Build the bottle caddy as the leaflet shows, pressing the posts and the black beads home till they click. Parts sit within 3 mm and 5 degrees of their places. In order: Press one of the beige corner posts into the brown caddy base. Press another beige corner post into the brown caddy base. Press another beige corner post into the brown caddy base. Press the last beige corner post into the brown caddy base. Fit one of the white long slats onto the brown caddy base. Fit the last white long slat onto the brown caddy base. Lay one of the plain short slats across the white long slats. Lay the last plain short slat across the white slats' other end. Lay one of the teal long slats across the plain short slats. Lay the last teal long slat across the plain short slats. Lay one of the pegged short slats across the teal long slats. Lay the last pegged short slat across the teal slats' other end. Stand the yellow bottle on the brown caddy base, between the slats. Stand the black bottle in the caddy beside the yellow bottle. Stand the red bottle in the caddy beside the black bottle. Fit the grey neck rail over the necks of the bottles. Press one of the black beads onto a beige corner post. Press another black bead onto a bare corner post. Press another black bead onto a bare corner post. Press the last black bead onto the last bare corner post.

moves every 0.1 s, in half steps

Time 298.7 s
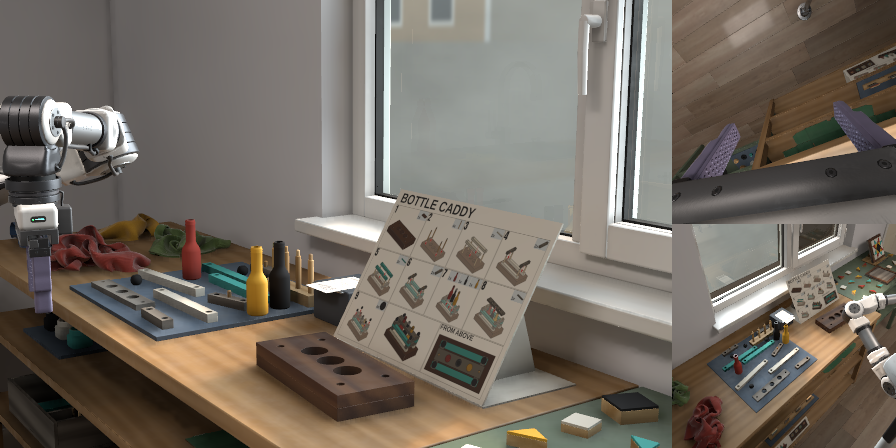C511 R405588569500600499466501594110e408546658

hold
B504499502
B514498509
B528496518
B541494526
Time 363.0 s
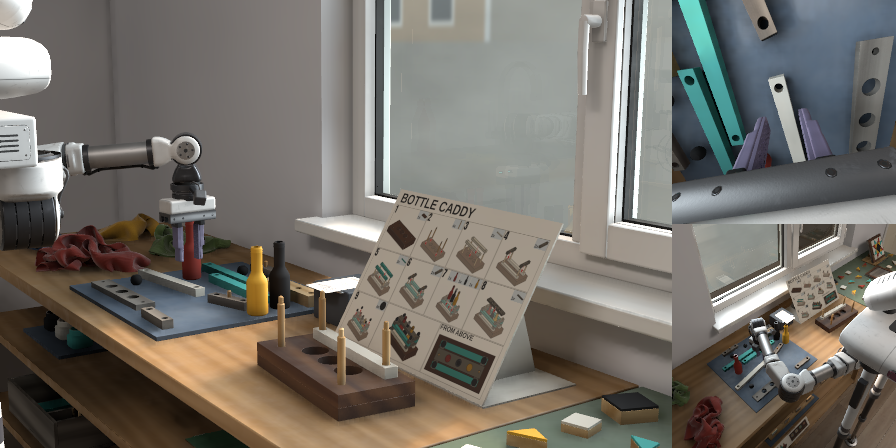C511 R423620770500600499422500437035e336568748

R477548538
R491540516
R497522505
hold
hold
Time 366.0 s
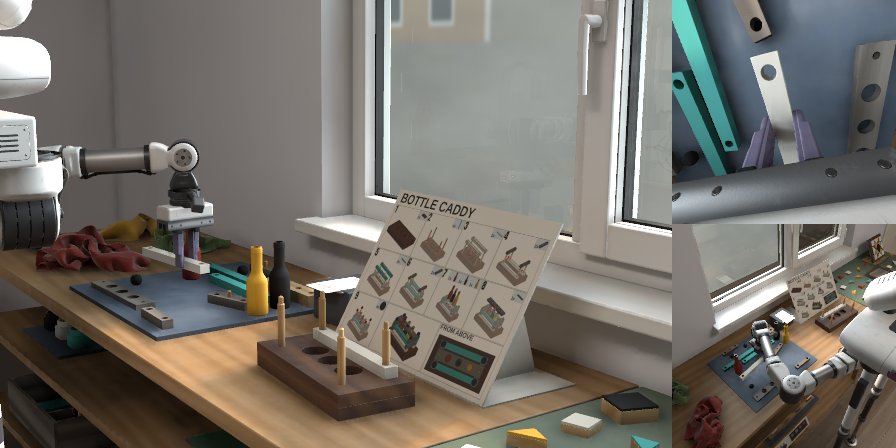C511 R425620763500600500423500437022e335568748

R545470404500504500500
R544472402500504500500
R546474402498504500500
R546476402498504500500e554488515
R546480402500504500500
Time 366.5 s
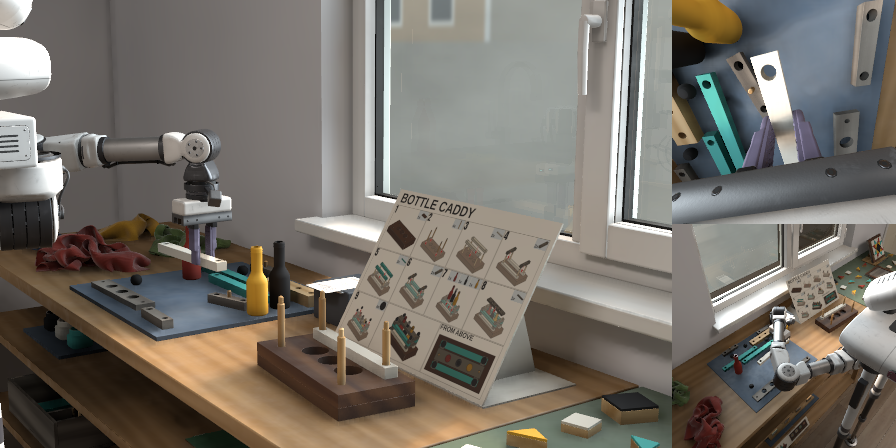C511 R436614740500600500421500439022e347563751

R546482402500504498500
R546482402498504498500
R546484402498504500500
R548484400500504500500
R548484400500504500500
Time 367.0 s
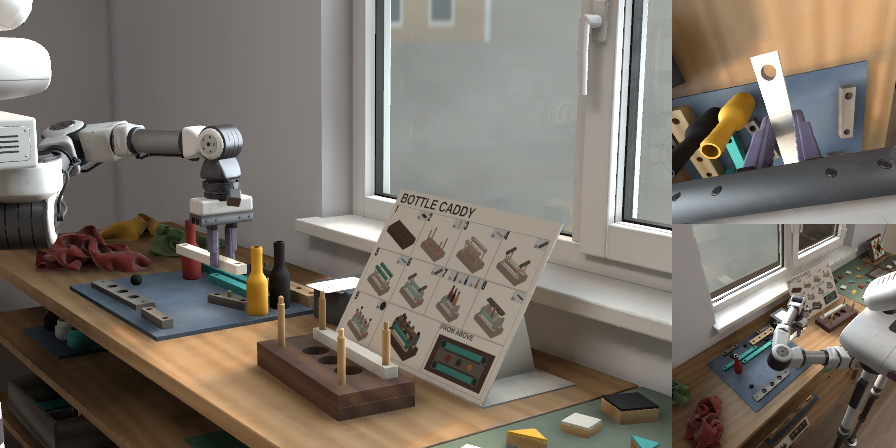C511 R450609711500600500418500442022e368556753

R546484402500504500500
R546486402500504500500
R546486402500504498500
R548484402500504498500
R546484402498504500500
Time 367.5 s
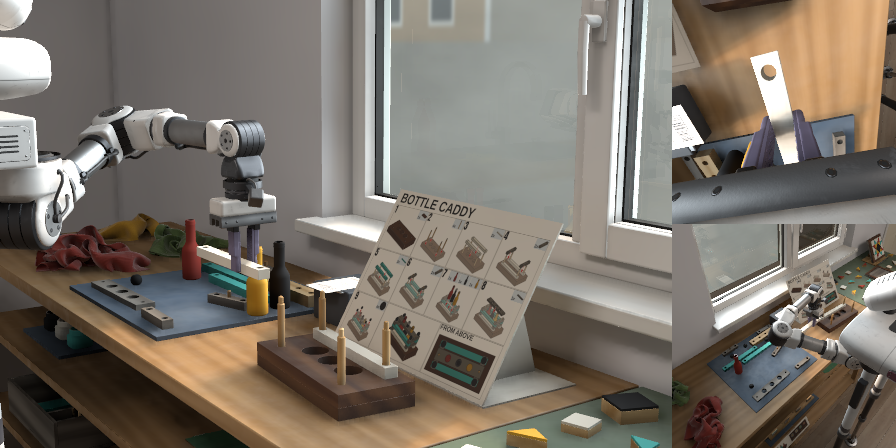C511 R461605687500600500417501445022e394549748

R546486402498504500500
R548488402500504498500
R548488400500504498500e596490442
R546488400500506500500e600516442
R546488402e597520436
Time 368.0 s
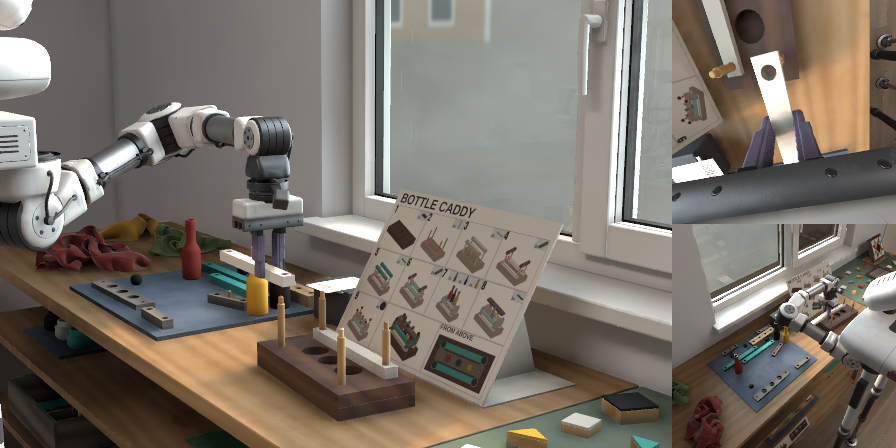C511 R475602658500600500414500449022e421547733

R548490402500504498500e586506426
R548490400500504498500
R546490400500504498500
R546490402500504498500
R548490402500504498500
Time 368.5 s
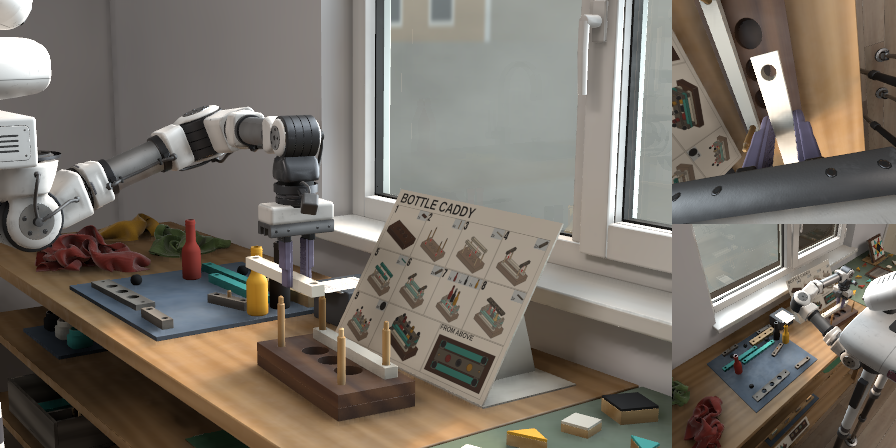C511 R487599634500600500413500451022e442547712

R546492402500504498500
R544502409500504498500
R537514425
R525526454500502500500
R510532481
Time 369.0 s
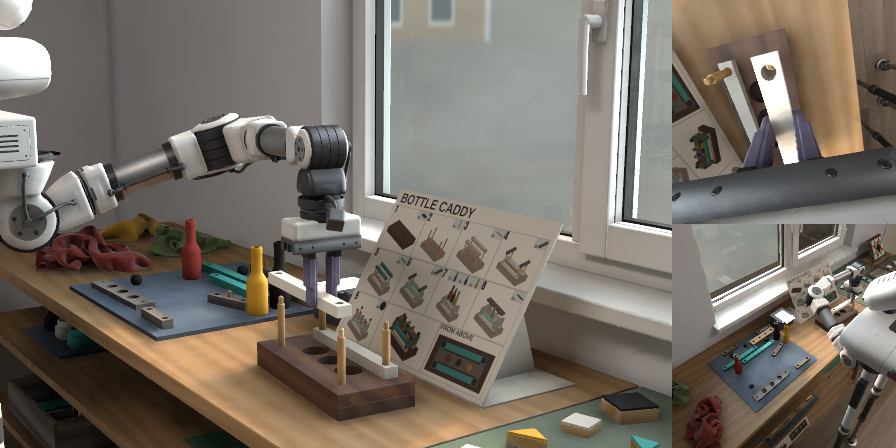C511 R497602612500600500411500454022e452549691

R503522497
hold
hold
hold
R500508502
R501518504
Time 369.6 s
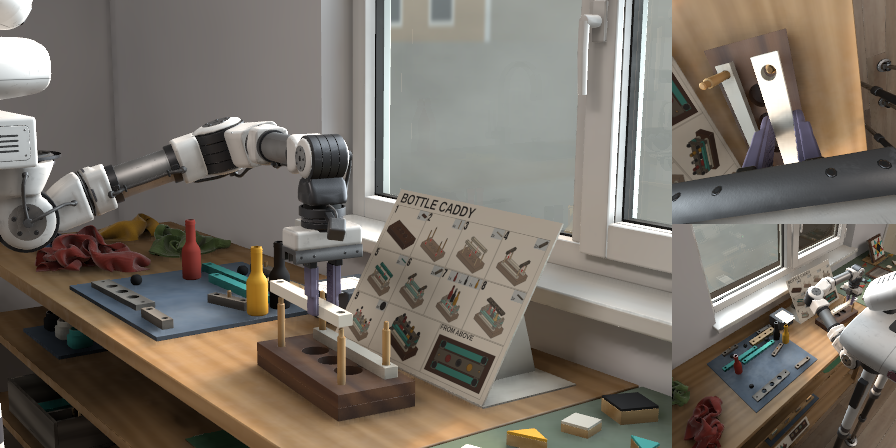C511 R497605612500600500411500454022e453550691

R503526503
R502526502
R500522500
R500518500
R500510500
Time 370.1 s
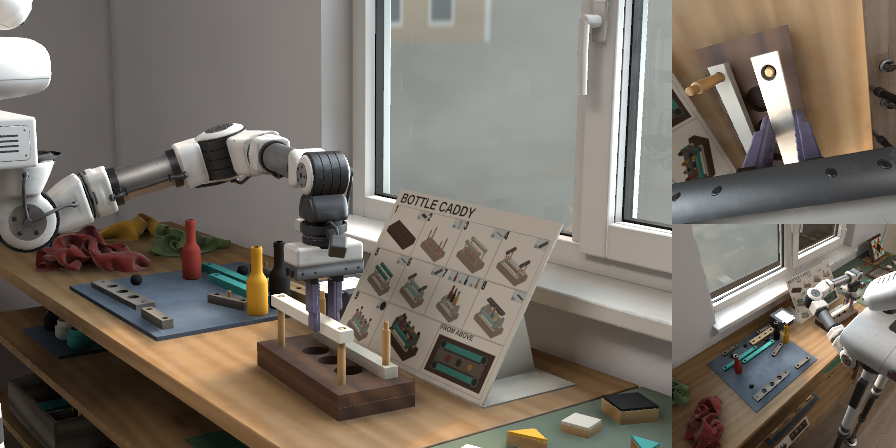C511 R498611613500600500411500454022e454553691

R500504500
hold
hold
R500516500
R500536500
R500556500
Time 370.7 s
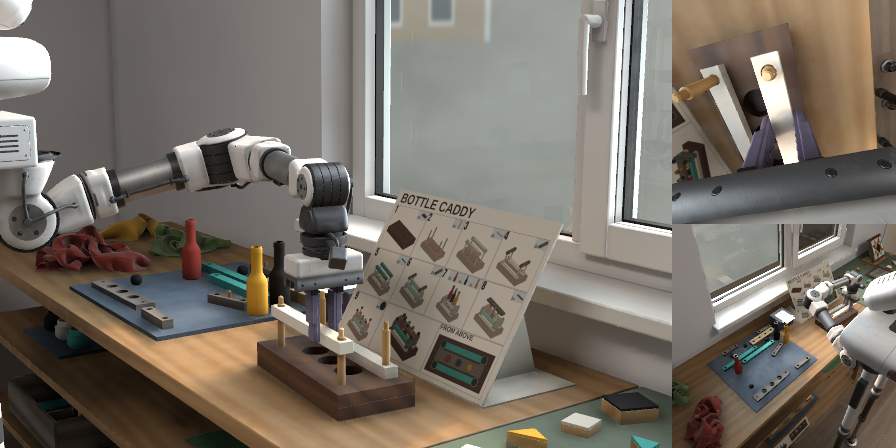C511 R498617613500600500411500454022e454555692

R500566500
R500558500
R500542500
R500520500
hold
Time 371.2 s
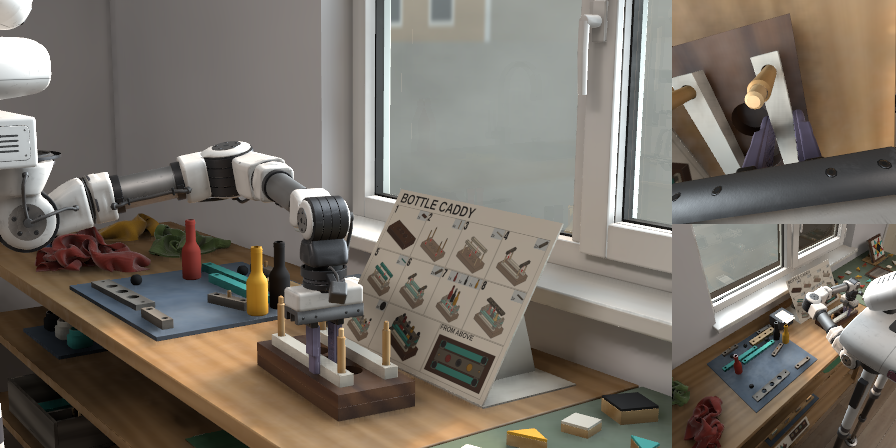C511 R498628613500600500411500454022e455561692

hold
R500502500500500500513
hold
hold
hold
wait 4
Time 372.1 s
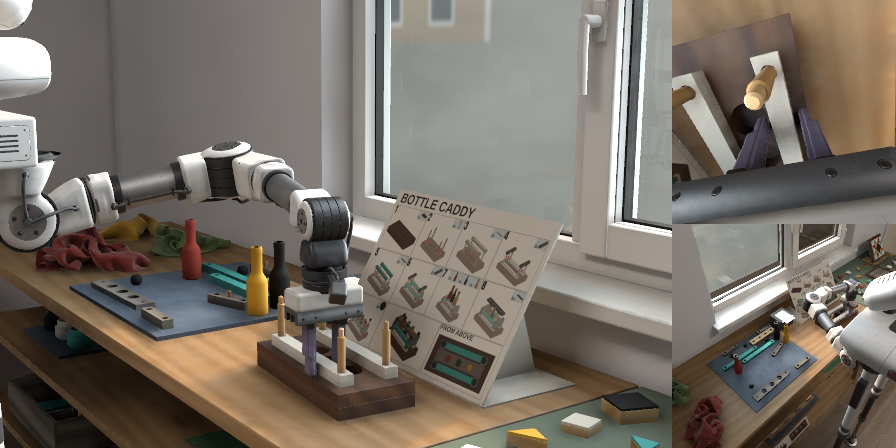C511 R498628613500600500411500454035e455561692

R500486500
R500468500
R500440500
R500418500
R500408500
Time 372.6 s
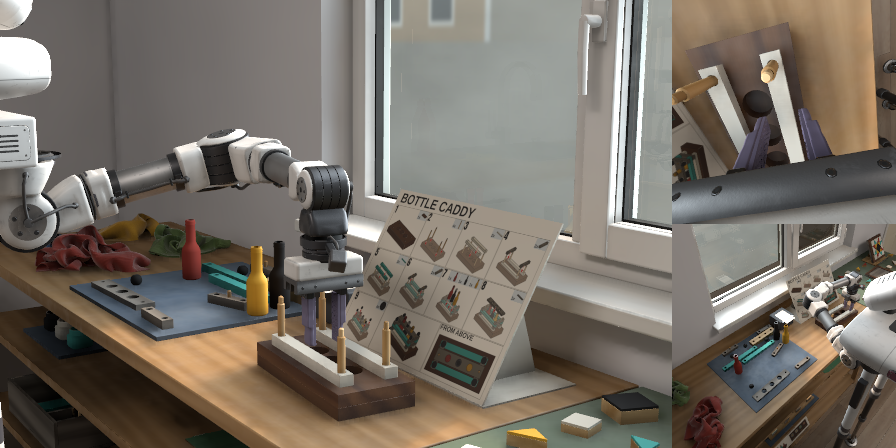C511 R498616613500600500411500454035e454556692

R500412500
R500432500
R500458500
R500480500
hold
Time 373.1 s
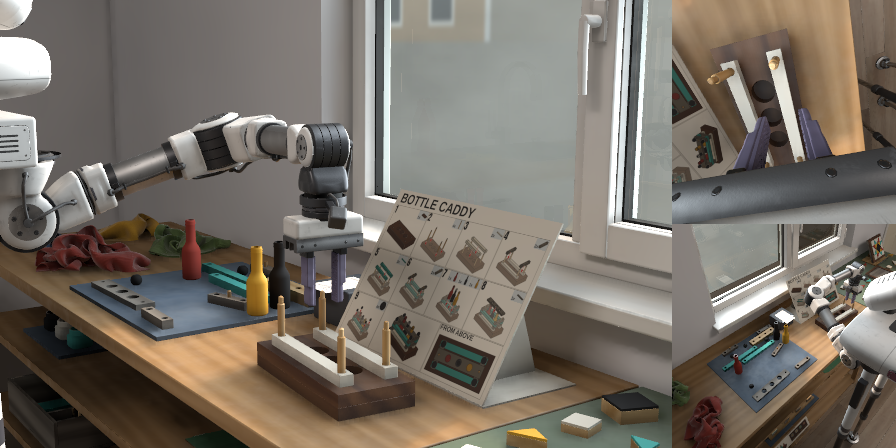C511 R498601613500600500411500454035e452548691

hold
hold
B500498500
B500491500
B500482500
B500473500
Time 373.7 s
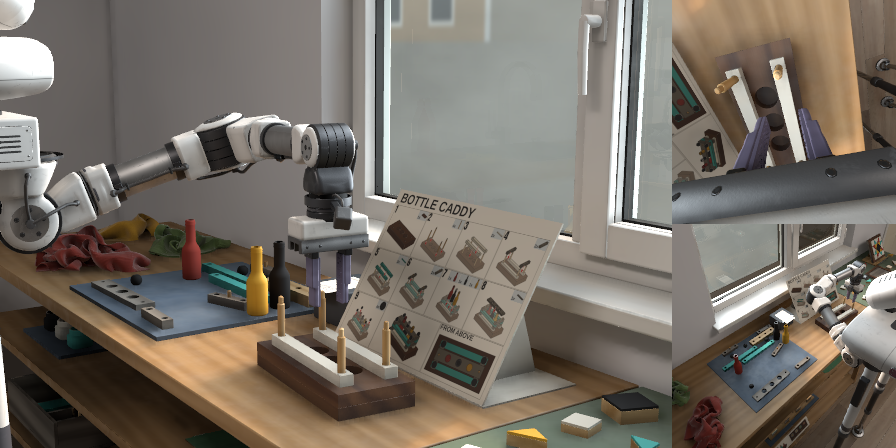C511 R500601609500600500411500454035e454548688

B500467500
B500465501
B500466501
B500469501
B500475500
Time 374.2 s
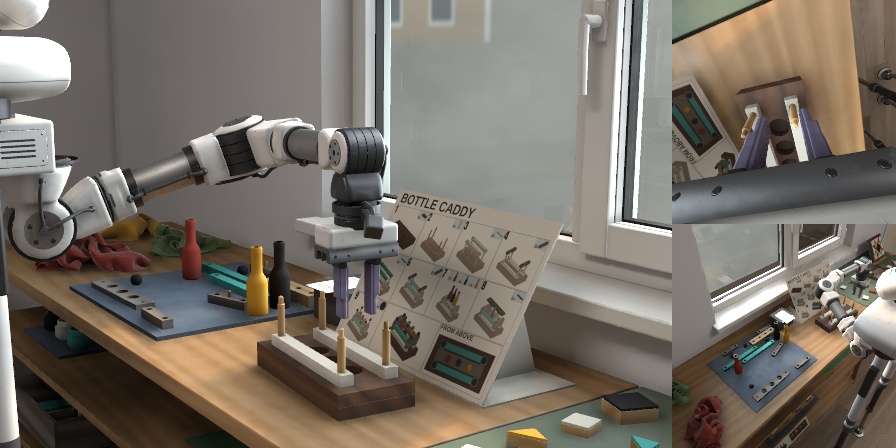C511 R510601594500600500411500454035e464548673

B500484500
hold
hold
hold
hold
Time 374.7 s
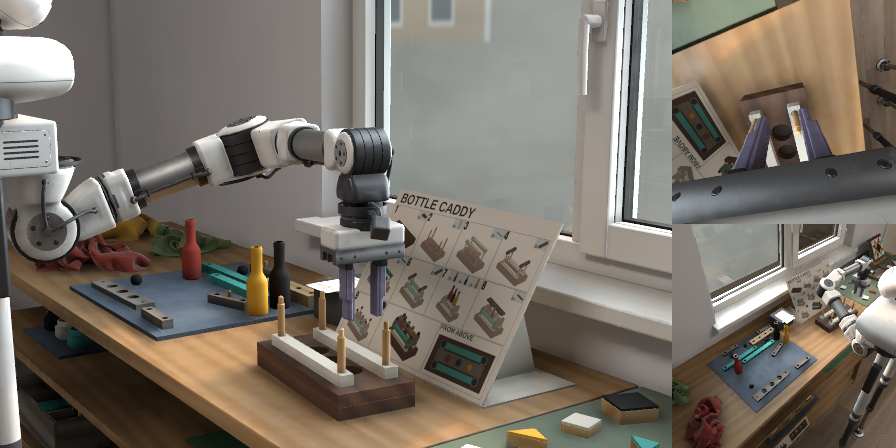C511 R512601592500600500411500454035e466548670

hold
hold
hold
R498484502
R495470507
R480462531
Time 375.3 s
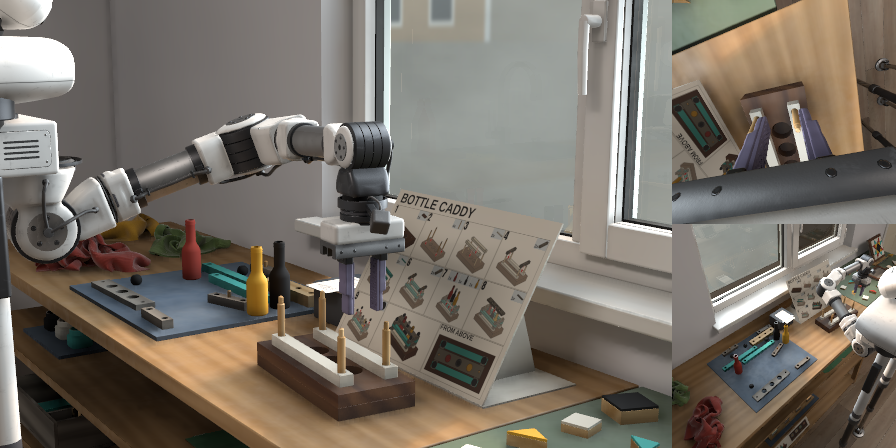C511 R511598593500600500411500454035e465547670

R464468559
R452486580500498500500
R445504588
R444514590500498502500
R442516592
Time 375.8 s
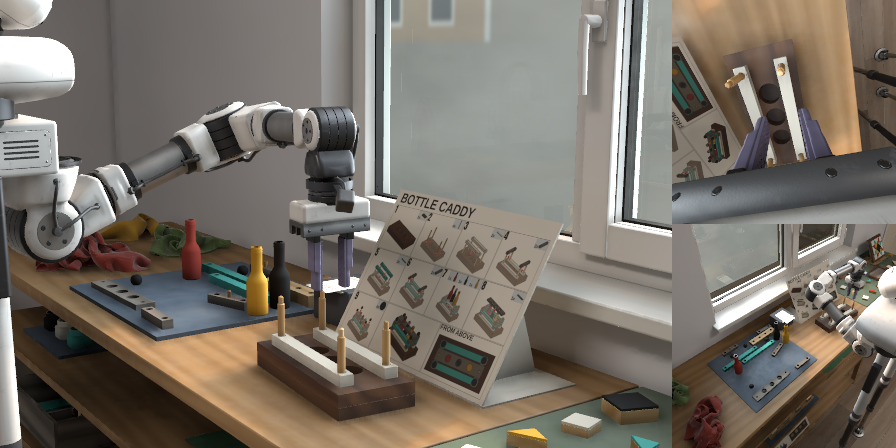C511 R499595613501600500412501453035e454544691

R442514592
R442514592
R442514590500498502500
R442516590
R442516590
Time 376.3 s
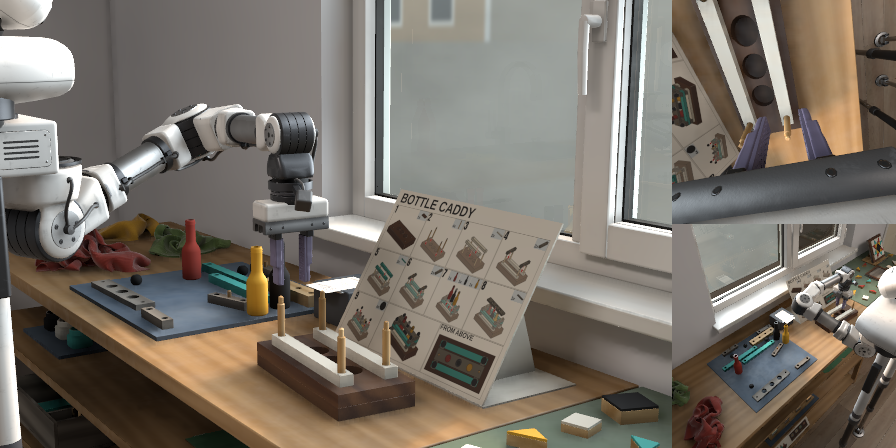C511 R483599637501600500412501452035e435547713

R444516592500498502500
R444518590
R444518590
R444518590e396536549
R444518590500498500500e390540542
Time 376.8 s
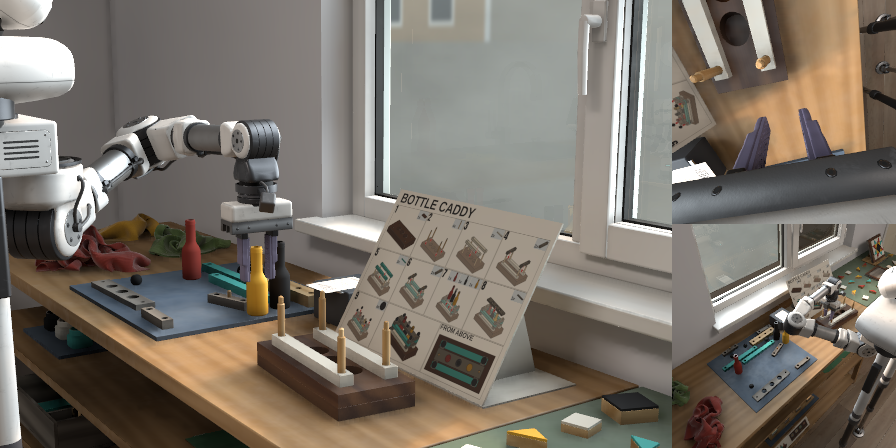C511 R468603661500600500413500451035e408554728

R444520590
R443522588500498502500
R441522586
R439522585
R434522582e379516491
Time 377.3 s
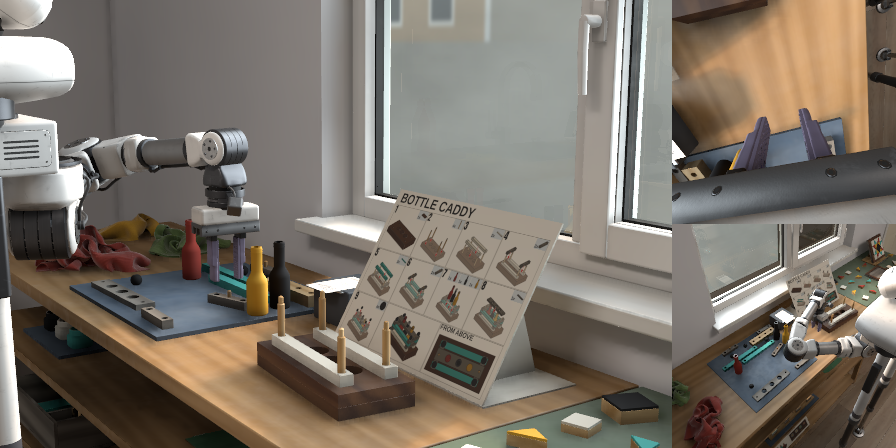C511 R452609685500600500413500450035e377564733

R429522577500498500500e373502478
R421520570e375510470
R417520563500498500500
R412520558
R411522554500498502500e385510443
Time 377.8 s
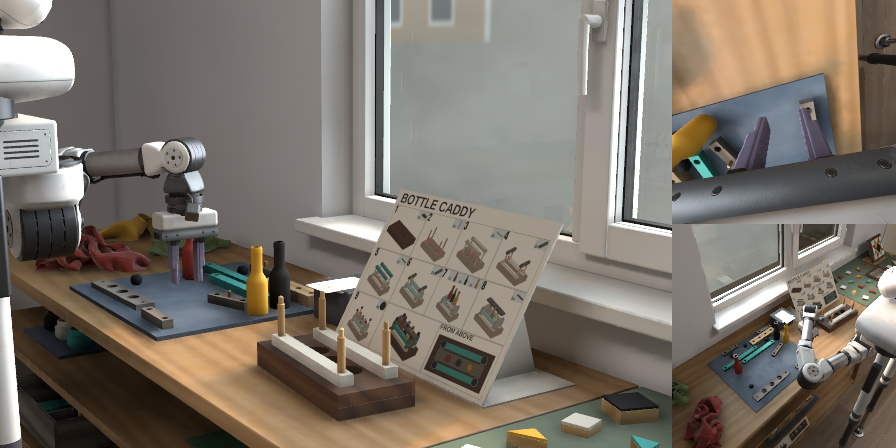C511 R431615703501600499414500449035e344570725

R422528546e399492440
R438534536e426504451
R464538522e455520471
R484536510e481520488
R497522503e493508497
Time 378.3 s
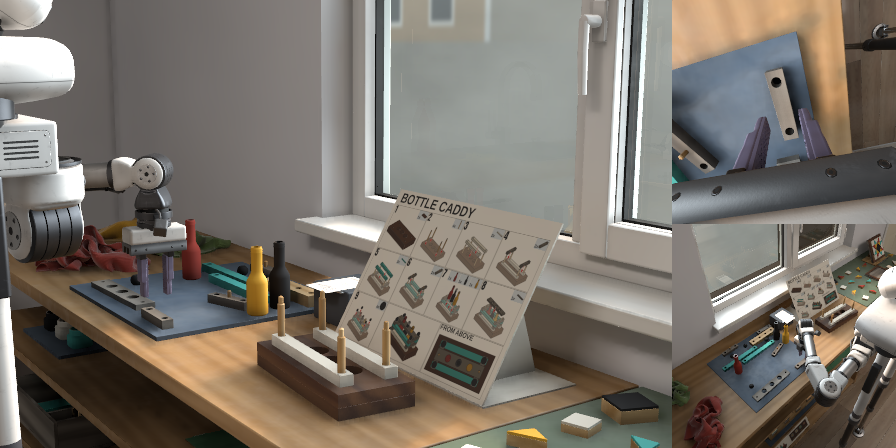C511 R417624711500600500414500448035e327573714

hold
hold
hold
R500510500
R500524502
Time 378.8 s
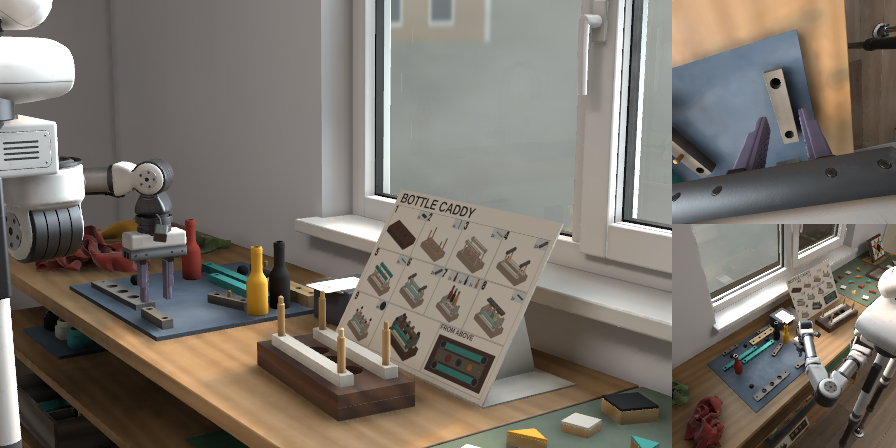C511 R417625711500600500415500448035e327573714

R500538502500498500500
R500544502
R500540502
R500530500
R500516500
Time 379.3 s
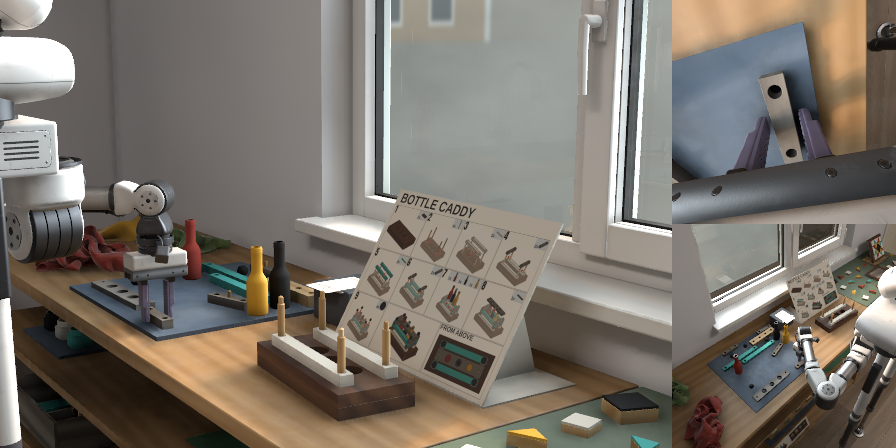C511 R417636711500600500415500447035e327578714

hold
hold
R500498500500500500465
hold
hold
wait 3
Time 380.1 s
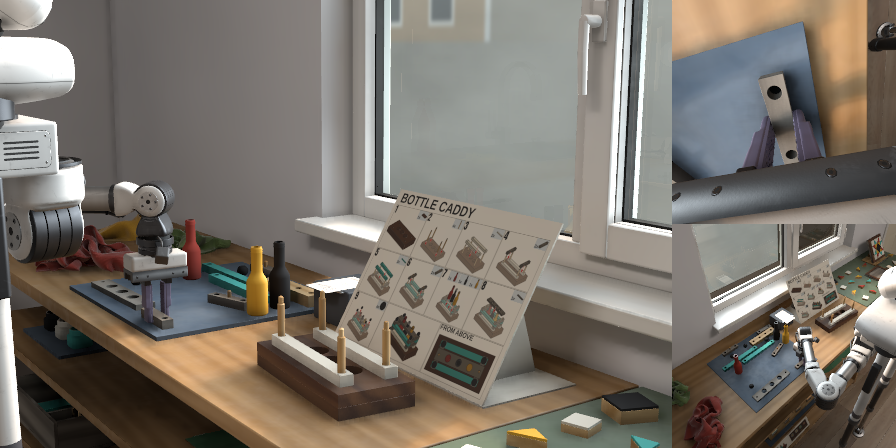C511 R417636711500600500415500447022e327578714

hold
hold
R500484500
R503464497
R522440489500494500500
R542428479500486500500
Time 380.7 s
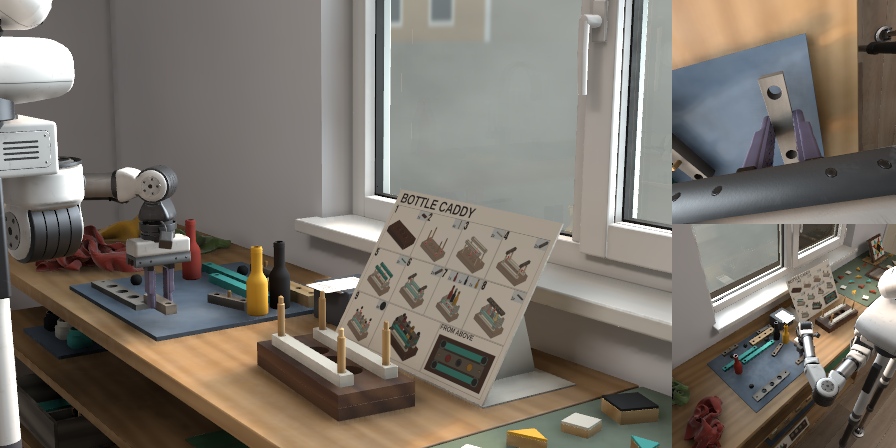C511 R419628710500600500416500446022e329574716

R568440465500476500500
R586458453500470500500
R592468443500468500500
R589470438500468500500
R584470433500468498500
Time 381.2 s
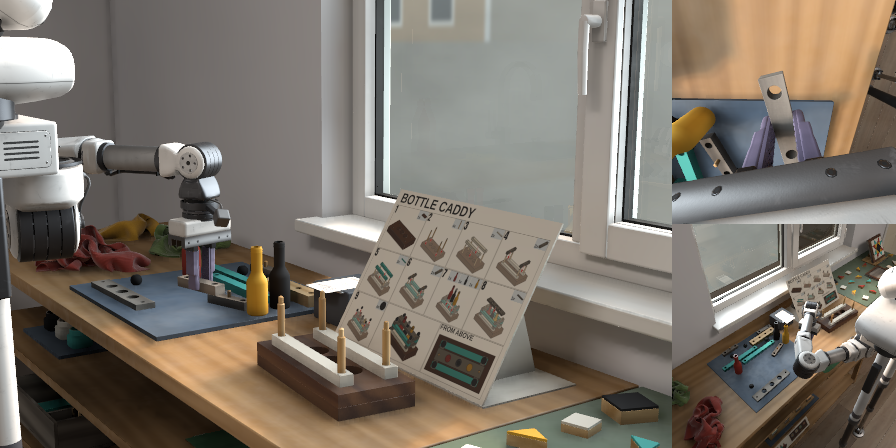C511 R442615696499600500435500424022e356561728

R579470428500466498500
R573470421500466498500
R570470417500468500500
R567470414500468500500
R565470412500468498500e618478487
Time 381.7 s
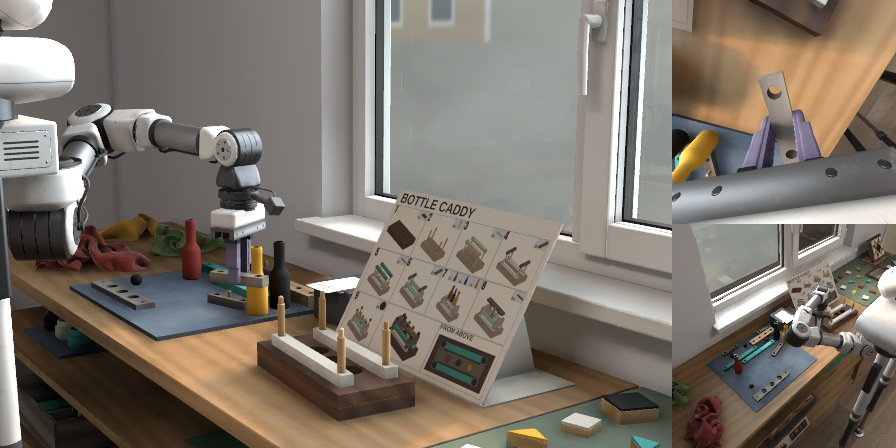C511 R462607674499600500461500408022e387547729

R565472412500468498500e619496484
R565474414500468498500e622504476
R565478412500466500500e620502466
R567480410500466498500e611494456
R567484412502468498500e612506449
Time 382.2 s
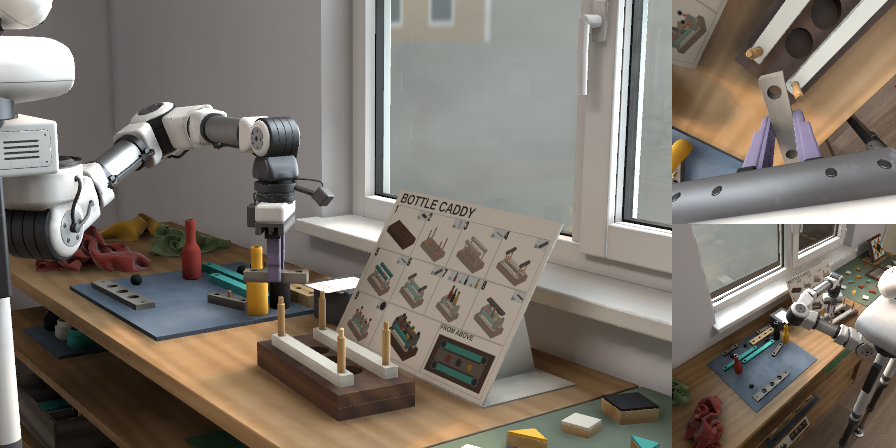C511 R479601650500600500490500400022e419546722

R567486412502468498500e604502441
R567488410500468500500e593486431
R567488410500468498500e584484427
R567490410500468498500e586510426
R567492410500468498500e581514421
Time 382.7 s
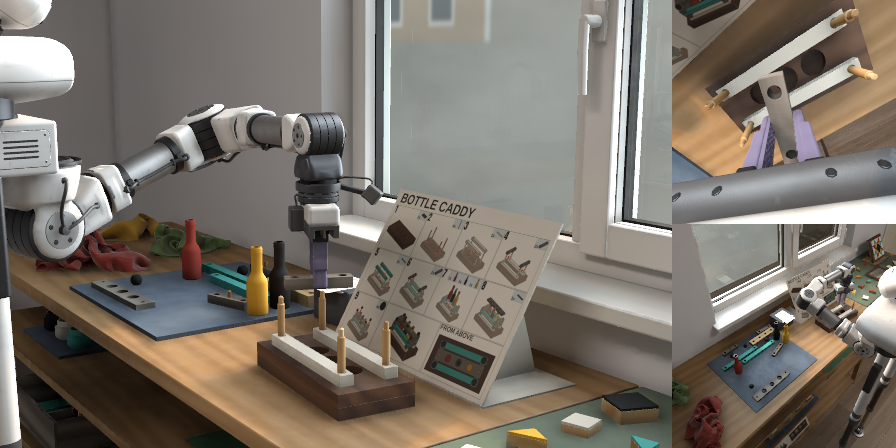C511 R497598626500600500520500402022e445546703

R568494410500468498500e571502413
R567492412500468498500
R560500419500472498500
R553514431500476498500
R534528458500484498500
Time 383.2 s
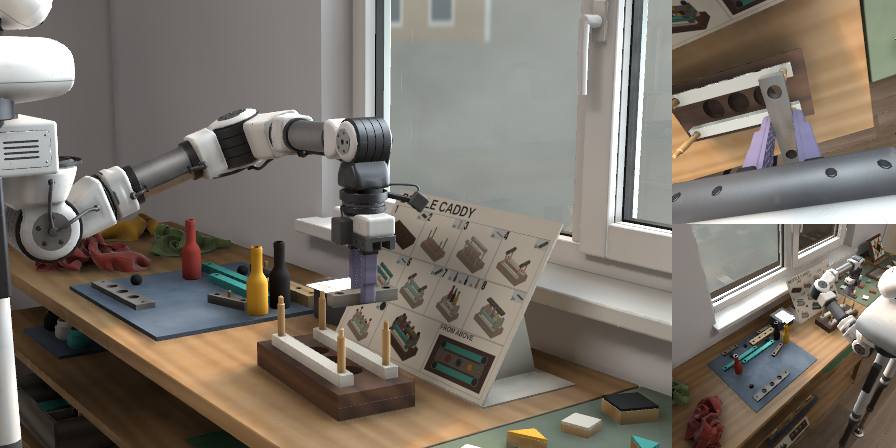C511 R512598606500600501543500410022e461546680

R515532483
R503522497500498498500
hold
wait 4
R500500502
hold
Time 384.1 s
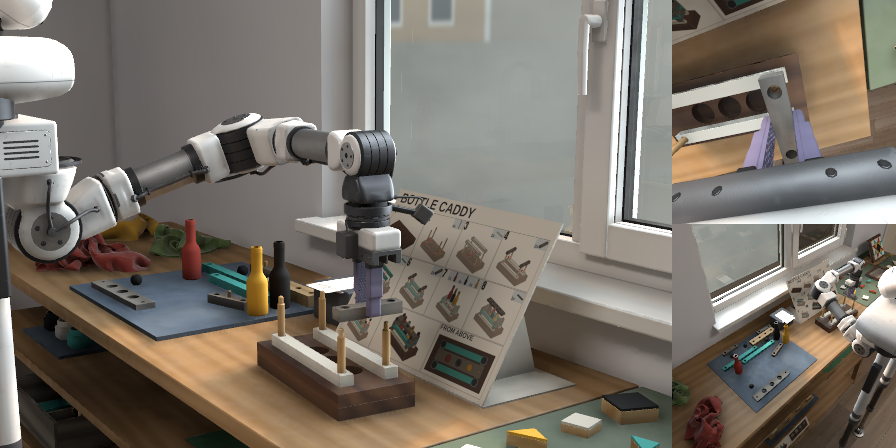C511 R514603604501600501546500411022e463548679

hold
hold
R496506501498500500500
R492514502
R493520504498500502500
R494524501
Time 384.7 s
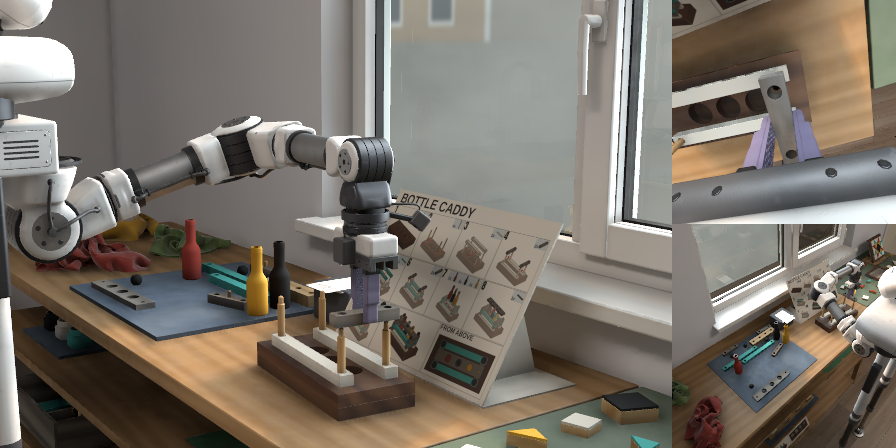C511 R513606605500600499546499411022e462549680

R496524501
R498522500
R500520500
R500518500
hold
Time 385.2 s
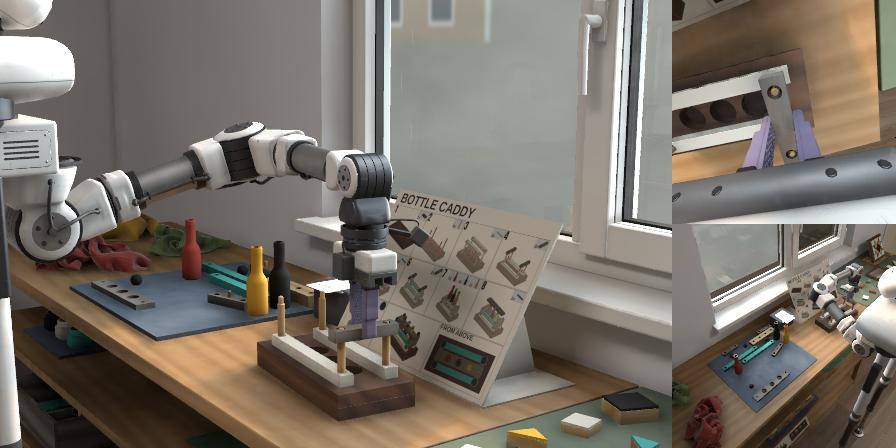C511 R512611605500600499546499411022e463552681

hold
R500500500
hold
R500502500
R500512500
R500524500
R500540500
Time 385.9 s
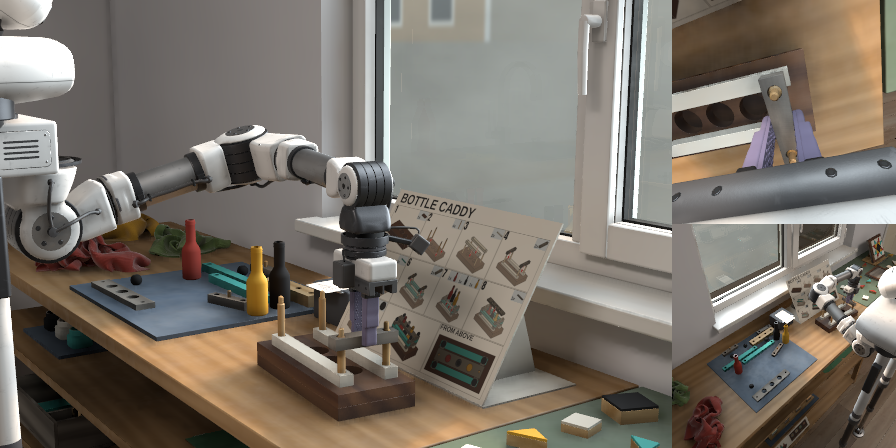C511 R512615605500600499546500411022e463553681

R500550500
R500544500
R500528500
R500514502
hold
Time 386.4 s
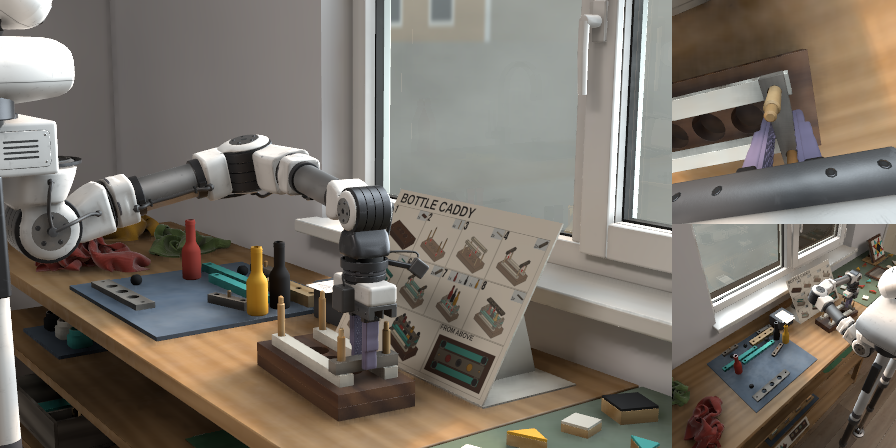C511 R512623605500600499546499411022e464557681

hold
R500502500500498502515
hold
R500502502500500500500
hold
hold
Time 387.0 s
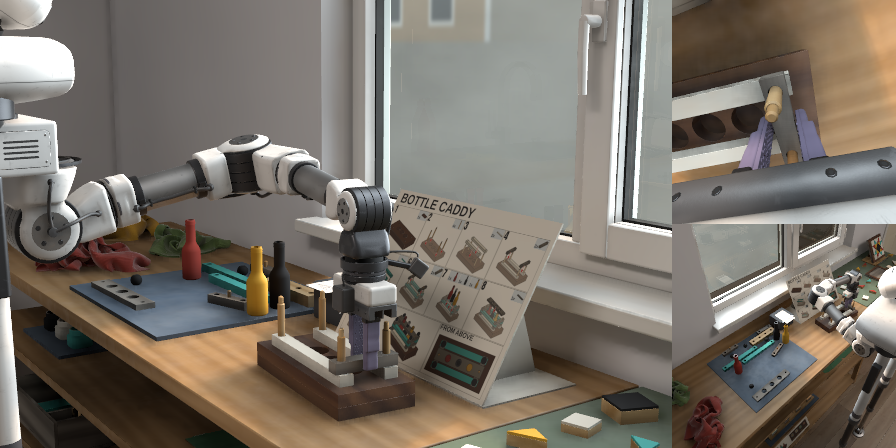C511 R512623605500600499546499411035e464557681

hold
hold
hold
R500484498
R498466502
R498442517500504500500
